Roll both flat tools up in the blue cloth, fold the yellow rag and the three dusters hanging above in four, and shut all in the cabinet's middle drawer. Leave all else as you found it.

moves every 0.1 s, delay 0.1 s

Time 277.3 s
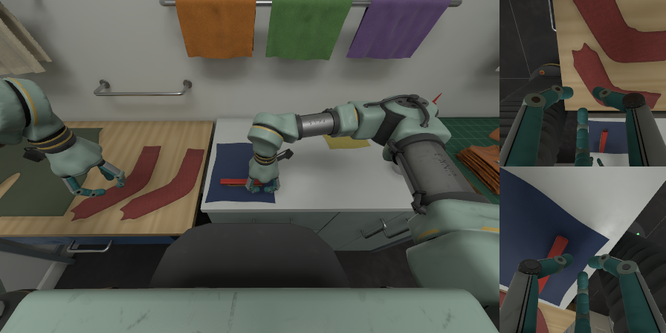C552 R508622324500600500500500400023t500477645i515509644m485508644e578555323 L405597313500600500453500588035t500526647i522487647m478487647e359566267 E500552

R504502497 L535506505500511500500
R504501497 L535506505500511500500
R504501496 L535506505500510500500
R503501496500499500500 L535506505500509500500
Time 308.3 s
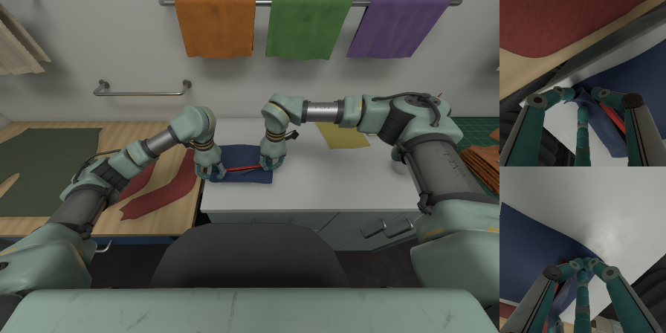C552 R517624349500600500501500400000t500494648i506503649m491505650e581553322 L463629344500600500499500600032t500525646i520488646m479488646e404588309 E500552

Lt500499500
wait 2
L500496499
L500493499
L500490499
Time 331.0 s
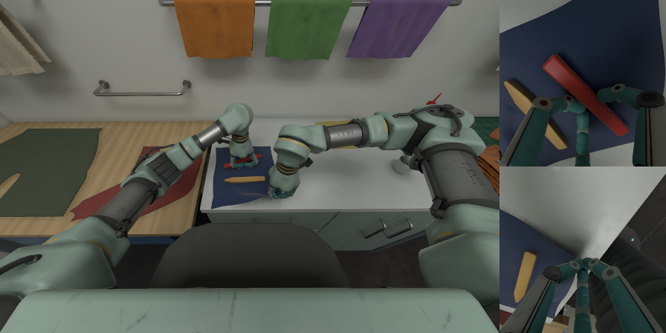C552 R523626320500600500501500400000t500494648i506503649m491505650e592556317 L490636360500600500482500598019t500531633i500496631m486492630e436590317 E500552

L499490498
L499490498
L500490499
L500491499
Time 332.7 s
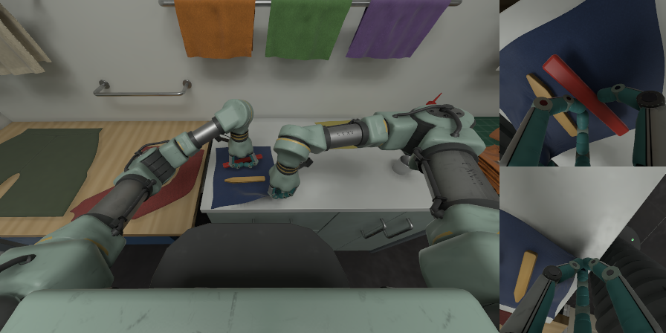C552 R523626320500600500501500400000t500494648i506503649m491505650e592556317 L490631355500600500489500599019t500531633i500496631m486492630e432588318 E500552

L500497485500505500500
L500497485500506500500
L499497485500506500500
L499498485500506500500
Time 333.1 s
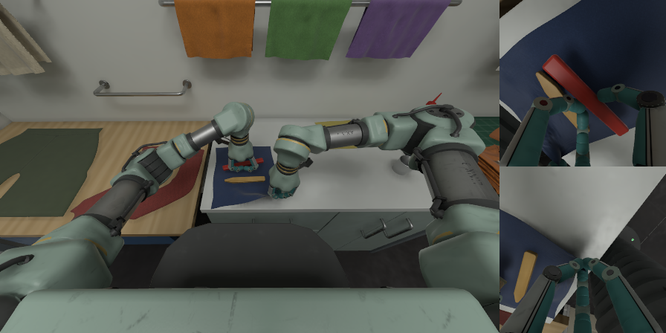C552 R523626320500600500501500400000t500494648i506503649m491505650e592556317 L490630350500600500496500600019t500531633i500496631m486492630e430588317 E500552

L500498484500505500500
L500499483500505500500
L500499482500505500500
L500500482500506500500
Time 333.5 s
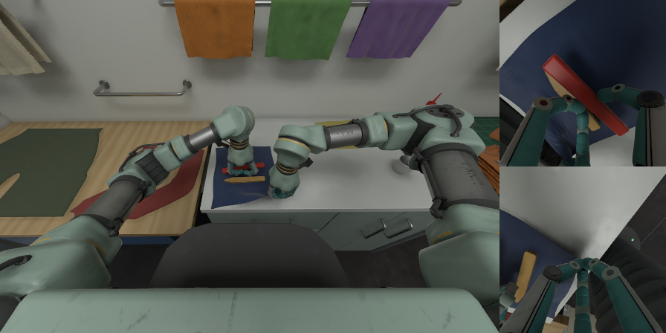C552 R523626320500600500501500400000t500494648i506503649m491505650e592556317 L490630345500600500502500600019t500531633i500496631m486492630e428589317 E500552

L500500482500506500500
L500500483500506500500
L500500484500506500500
L500501486500505500500
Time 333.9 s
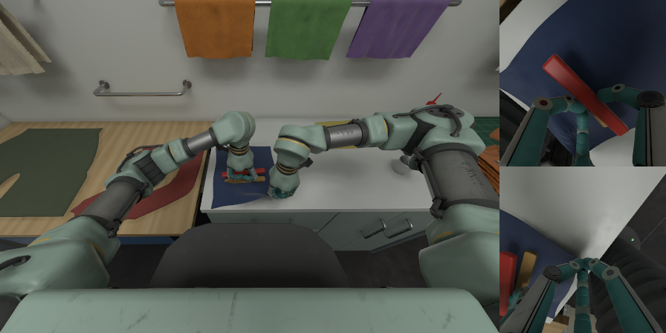C552 R523626320500600500501500400000t500494648i506503649m491505650e592556317 L490631340500600500509500600019t500531633i500496631m486492630e426589316 E500552

L499501489500505500500e500508496
L499502492500504500500e501509496
L499504496500503500500e502509496
L500506498500502500500
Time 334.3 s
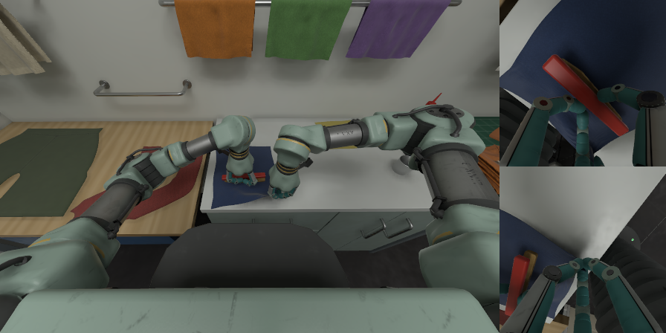C552 R523626320500600500501500400000t500494648i506503649m491505650e592557317 L490632337500600500513500599019t500531633i500496631m486492630e426591315 E500552

L500507499
L500506499
L500504499
L500502499
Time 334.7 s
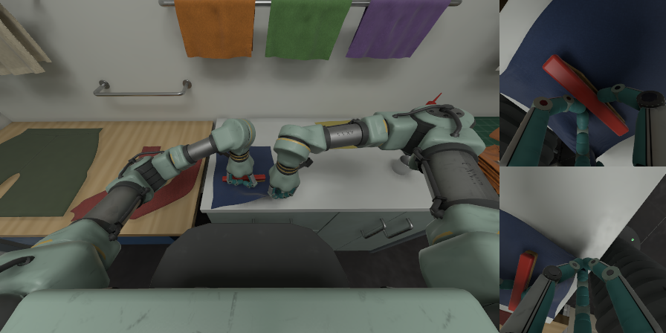C552 R523626320500600500501500400000t500494648i506503649m491505650e592556317 L490634337500600500514500599019t500531633i500496631m486492630e426593315 E500552

hold
hold
hold
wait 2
L500500498
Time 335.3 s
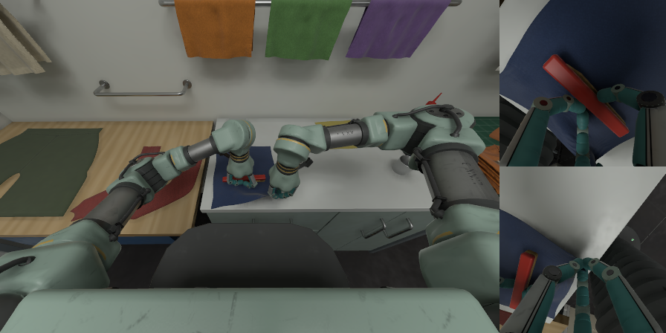C552 R523626320500600500501500400000t500494648i506503649m491505650e592556317 L490635337500600500514500599018t500531633i500496631m486492630e426594314 E500552

hold
hold
Lt500497500
Lt500498501i506500500m497498501
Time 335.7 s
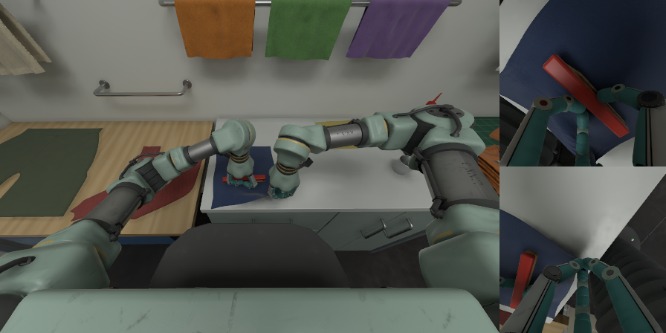C552 R523626320500600500501500400000t500494648i506503649m491505650e592556317 L490635337500600500514500599018t500531633i500496631m486492630e426594314 E500552

Lt500500501i518493501m491495502
Lt500501500i521491501m488493502
Li523489501m490494502
Lt500502500i514493500
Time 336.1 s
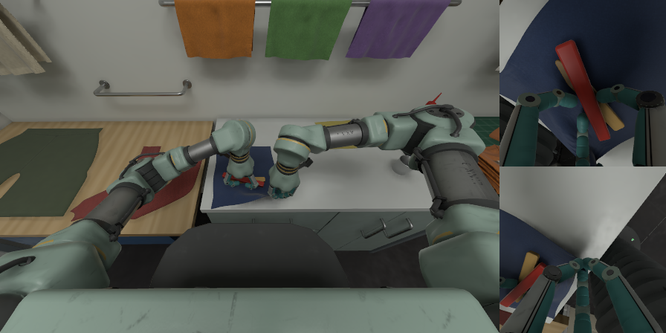C552 R523626320500600500501500400000t500494648i506503649m491505650e592556317 L490635337500600500514500599040t500531632i520488632m475485632e426594314 E500552

Lt500502501
Lt500502501i502499500
Lt500502502
Lt500502501
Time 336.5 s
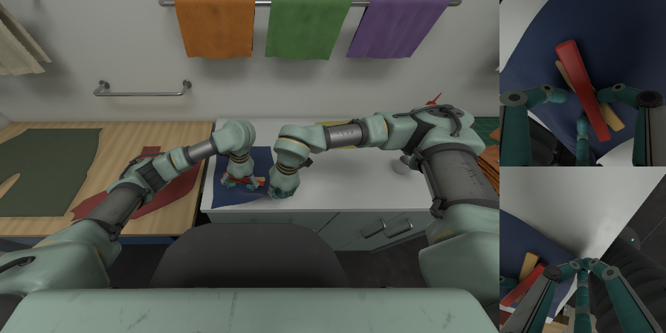C552 R523626320500600500501500400000t500494648i506503649m491505650e592556317 L490635337500600500514500599047t500532632i527484632m473484633e426594314 E500552

hold
hold
hold
Lt500499500
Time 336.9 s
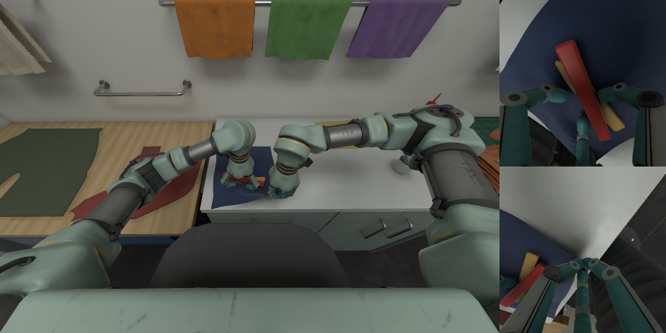C552 R523626320500600500501500400000t500494648i506503649m491505650e592556317 L490635337500600500514500599048t500533633i528484632m473484633e426594314 E500552

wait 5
L499495499
L499490499
L499482499
L500477499
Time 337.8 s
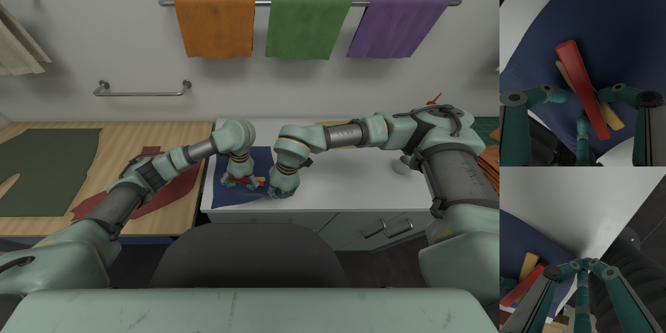C552 R523626320500600500501500400000t500494648i506503649m491505650e592556317 L490633337500600500514500599048t500532633i528484632m473484633e426592315 E500552

L500476499
L499478499500499500500
L496480498500498500500
L494482497500496500500
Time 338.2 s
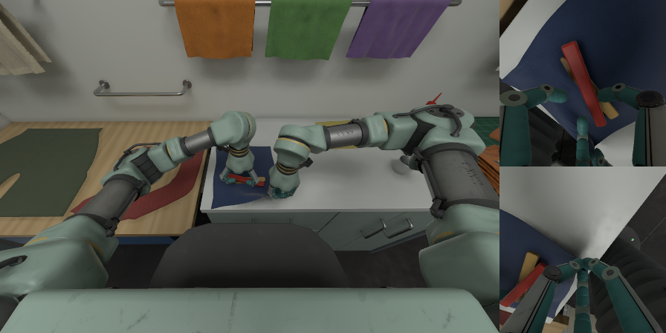C552 R523626320500600500501500400000t500494648i506503649m491505650e592556317 L490627337500600500514500599048t500532633i528484632m473484633e425585318 E500552

L490484495500496500500
L486485494500495500500e486491500
L481486493500495500500
L478487492500495500500
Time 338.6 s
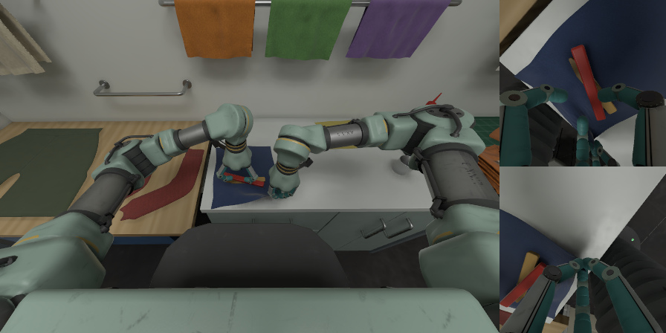C552 R523626320500600500501500400000t500494648i506503649m491505650e592556317 L487622336500600500509500600048t500532633i528484632m473484633e420581319 E500552

L474488491500495500500
L472490489499495500500
L469492489499495500500
L469494489500496500500
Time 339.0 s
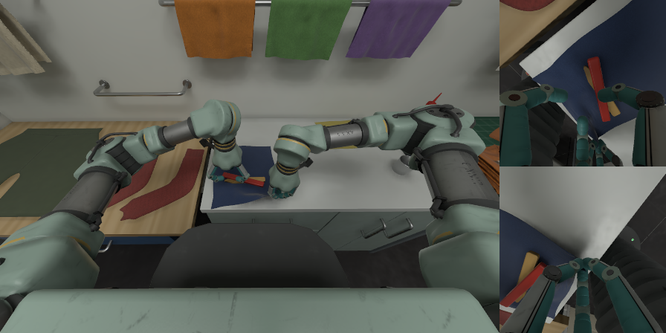C552 R523626320500600500501500400000t500494648i506503649m491505650e592556317 L480619334500600501504499600048t500532633i528484632m473484633e414578318 E500552

L474496490500497500500
L480498492500498500500
hold
L495499497
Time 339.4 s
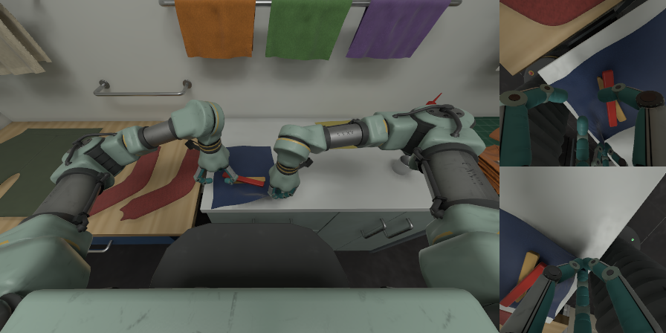C552 R523626320500600500501500400000t500494648i506503649m491505650e592556317 L471617331500600500500500600048t500532633i528484632m473484633e404576314 E500552

hold
hold
hold
Lt500506505i505497506m494497505
Lt500520513i519489514m481489513
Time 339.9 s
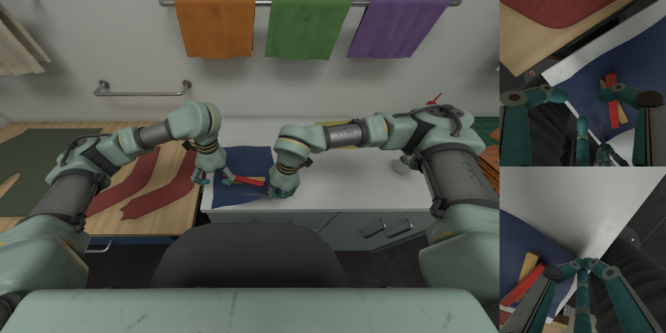C552 R523626320500600500501500400000t500494648i506503649m491505650e592556317 L470617330500600500500500600051t500534634i529483634m471483634e404576314 E500552

Lt500538514i529483514m471483514
Lt500538508i532481508m468481508
Lt500526501
Lt500514498i514492498m485492498
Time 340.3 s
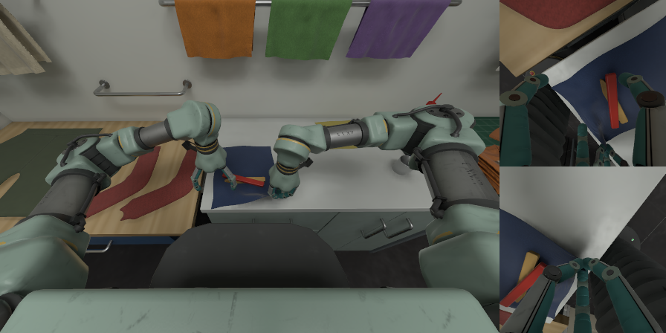C552 R523626320500600500501500400000t500494648i506503649m491505650e592556317 L470617330500600500500500600133t500576648i564463648m436463648e404576314 E500552

hold
Li504498499m496498499
hold
Lt500494500i496502500m504502500
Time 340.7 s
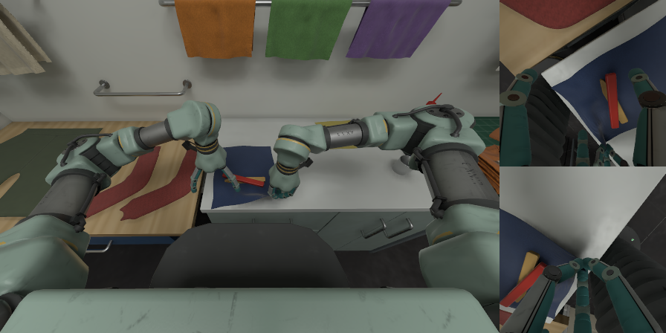C552 R523626320500600500501500400000t500494648i506503649m491505650e592556317 L470617330500600500500500600142t500582647i571459647m429459647e404576314 E500552

L500499500t500487500i490506500m511506500
L502499500t500488500i490506500m510506500
L504499501500501500500t500491500i491506500m509505500
L506499502500502500500t500494500i491506500m509505500
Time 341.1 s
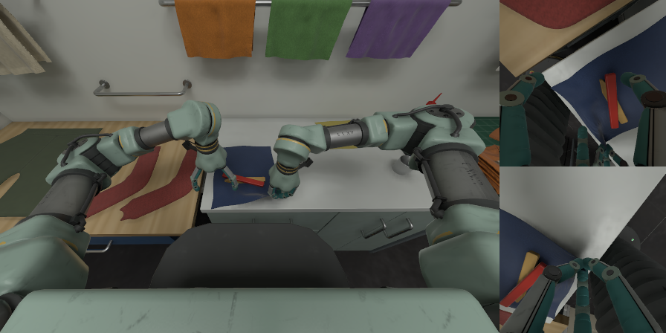C552 R523626320500600500501500400000t500494648i506503649m491505650e592556317 L470618331500600500500500600121t500568647i559466647m441466647e404576314 E500552

L508499503500503500500t500495500i490505500m510506500
L509499503500503500500t500495500i490505500m509505500
L510499503500504500500t500494500i490505500m510506500e513506504
L510500503500504500500t500493500i490506500m510506500
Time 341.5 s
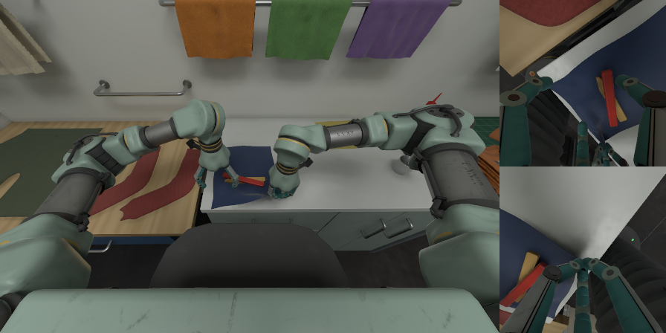C552 R523626320500600500501500400000t500494648i506503649m491505650e592556317 L473618332500600500503500600098t500561647i547472647m452472647e407576315 E500552

L510501503500504500500t500492500i490506500m510506500
L511501503501504500500t500491500i490506500m510506500
L510501503501504500500t500491500i490506500m510506500
L510501503501504500500t500492500i490506500m510506500
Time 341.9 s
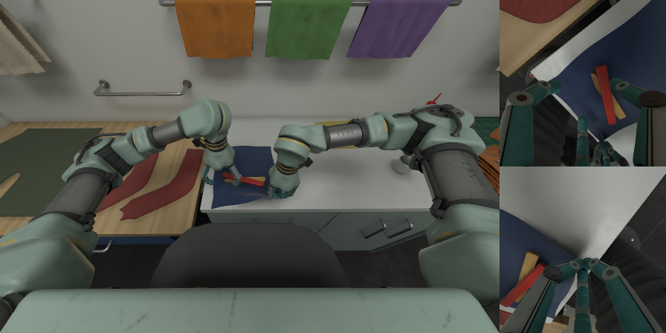C552 R523626320500600500501500400000t500494648i506503649m491505650e592556317 L476618333500600500508500600072t500550647i535479647m464480647e411578316 E500552

L510501503500504500500t500489500i495503500m505503500
L510501503500504500500t500488500i496502500m504502500
L510502503500504500500i499501500
L510502502500504500500t500494498i490506497m510506497
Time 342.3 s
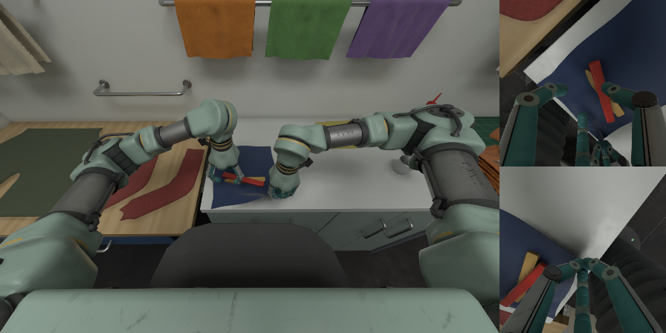C552 R523626320500600500501500400000t500494648i506503649m491505650e592556317 L480619335500600500512500599054t500537647i529483647m471483647e414579317 E500552

L509502502500504500500t500496500i499501500m501500500
L509502502500504500500t500497500
L509502502500504500500i504498501
L509503501500504499500m498499500
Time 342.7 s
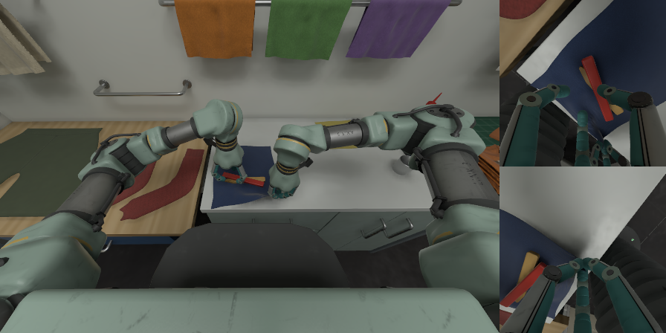C552 R523626320500600500501500400000t500494648i506503649m491505650e592556317 L483620336500600500517500599048t500533647i528484647m472484647e417580318 E500552

L509503501501504499500
L509503501501504500500
L508503501501504500500
L508504501500504500500
